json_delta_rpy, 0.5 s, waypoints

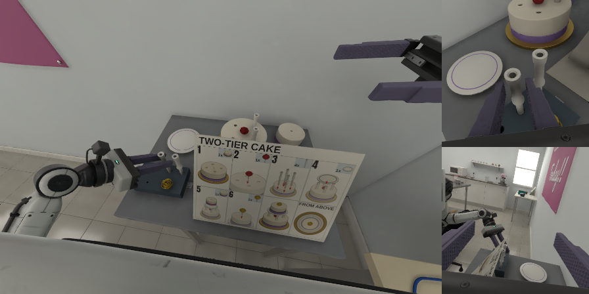R 440 -195 436, -5 100 -7, 100 6 4, 128. L 412 244 113, 65 -50 -57, -61 -79 0, 33. Base. Camera 146 10 547, 63 8 -77, 13 -99 0

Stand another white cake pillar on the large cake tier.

{"right": {"position": {"x": 0.0, "y": 0.0, "z": 0.1}}, "left": {"position": {"x": 0.0, "y": -0.1, "z": 3.8}, "grip": 0.00}, "base": {"forward": -0.2, "left": 0.0, "turn_left": 0.0}}
